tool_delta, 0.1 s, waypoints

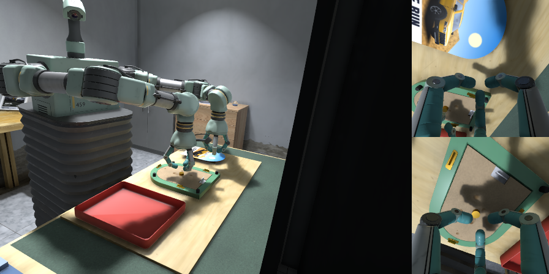R -58 384 822, -1 100 0, -40 0 -92, 30, tips 0 -23 132, 20 11 132, -20 11 133. L 67 364 954, 0 100 0, 91 0 42, 19, tips 0 17 133, 15 -9 132, -15 -9 133. Base. Camera 443, 2 30 96, 100 -8 0

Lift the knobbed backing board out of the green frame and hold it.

R497492500500500501500t500500500i500500500m500500500 L513512495500500523501t500500500i500500500m500500500 B500500500
